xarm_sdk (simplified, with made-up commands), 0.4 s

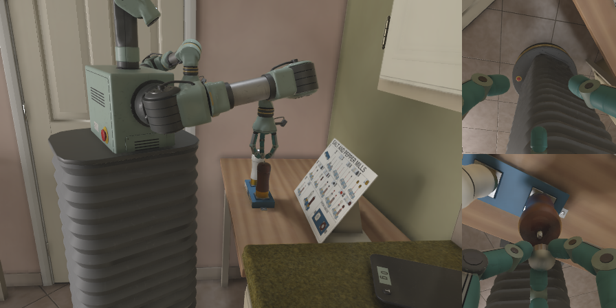R 496 -69 206, 0 0 -100, -56 -83 0, 19, tips 0 -15 146, 17 9 146, -15 9 146. L 343 218 326, 0 0 -100, 82 -57 0, 65, tips 0 40 146, 35 -20 146, -35 -20 146. Base. Camera -282 -954 605, 55 77 -33, 82 -57 4
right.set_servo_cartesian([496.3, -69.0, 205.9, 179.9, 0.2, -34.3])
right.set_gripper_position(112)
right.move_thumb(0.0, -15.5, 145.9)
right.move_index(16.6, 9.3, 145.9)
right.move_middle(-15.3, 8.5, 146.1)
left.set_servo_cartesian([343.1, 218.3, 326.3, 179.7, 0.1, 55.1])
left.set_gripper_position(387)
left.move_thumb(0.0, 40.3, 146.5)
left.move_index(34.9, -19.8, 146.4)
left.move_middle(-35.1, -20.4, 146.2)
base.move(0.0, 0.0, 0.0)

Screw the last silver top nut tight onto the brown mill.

right.set_servo_cartesian([506.2, -68.1, 201.9, 179.8, 0.2, -34.3])
right.set_gripper_position(26)
right.move_thumb(0.0, -6.3, 141.7)
right.move_index(3.3, 2.1, 139.2)
right.move_middle(-1.5, 2.3, 139.1)
left.set_servo_cartesian([342.9, 218.1, 326.4, 179.7, 0.0, 55.1])
left.set_gripper_position(391)
left.move_thumb(0.0, 40.5, 146.5)
left.move_index(34.7, -19.8, 146.4)
left.move_middle(-35.7, -20.6, 146.2)
